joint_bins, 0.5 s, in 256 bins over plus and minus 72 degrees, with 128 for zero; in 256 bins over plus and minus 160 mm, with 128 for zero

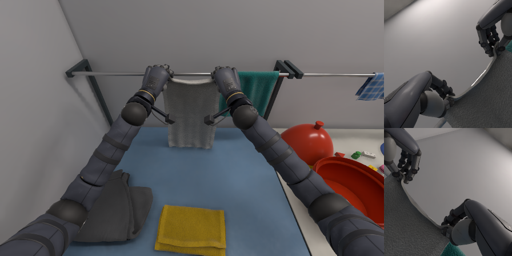R joints 45 23 -39 97 -24 -29 46, 721 -89 1214, 93 10 -36, 31 31 90, 0, tips 16 41 124, 22 53 126, 5 51 125, -13 47 122, -27 49 109. L joints 41 18 -29 96 -5 -23 21, 725 89 1216, 92 -16 -36, -30 33 -89, 0, tips 16 -43 123, 24 -55 125, 5 -53 124, -12 -49 121, -28 -50 109. Torso joints 775. Base. Head 0 42. Camera 135 0 1493, 74 0 -67, 0 -100 0

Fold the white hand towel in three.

128 130 126 131 129 125 129 0 128 128 128 128 128 128 128 128 128 128 128 128 128 128 128 127 130 127 131 128 125 131 2 128 128 128 128 128 128 128 128 128 128 128 128 128 128 128 128 128 128 128 128 128
